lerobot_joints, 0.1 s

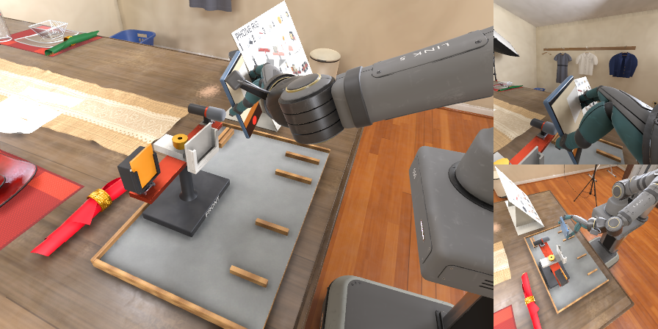R joints 94 -45 112 108 -40 51 159, 524 63 264, 71 -28 -64, -7 -94 32, 64, tips 11 2 104, 18 79 105, 3 80 105. Torso joints 526. Base. Camera 367 526 515, 23 -73 -64, -95 -31 2
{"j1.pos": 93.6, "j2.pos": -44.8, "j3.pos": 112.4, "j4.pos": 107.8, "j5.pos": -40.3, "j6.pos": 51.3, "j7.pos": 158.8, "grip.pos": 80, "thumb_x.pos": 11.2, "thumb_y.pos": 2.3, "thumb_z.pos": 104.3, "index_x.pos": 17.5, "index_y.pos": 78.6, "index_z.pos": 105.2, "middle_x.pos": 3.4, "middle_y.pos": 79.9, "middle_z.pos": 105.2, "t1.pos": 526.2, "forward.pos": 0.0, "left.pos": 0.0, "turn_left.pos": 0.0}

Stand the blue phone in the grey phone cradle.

{"j1.pos": 92.9, "j2.pos": -47.4, "j3.pos": 108.1, "j4.pos": 101.7, "j5.pos": -30.1, "j6.pos": 49.8, "j7.pos": 159.5, "grip.pos": 62, "thumb_x.pos": 14.0, "thumb_y.pos": 40.2, "thumb_z.pos": 97.4, "index_x.pos": 16.7, "index_y.pos": 53.6, "index_z.pos": 104.2, "middle_x.pos": 3.2, "middle_y.pos": 66.9, "middle_z.pos": 104.1, "t1.pos": 526.1, "forward.pos": -0.1, "left.pos": 0.0, "turn_left.pos": 0.0}
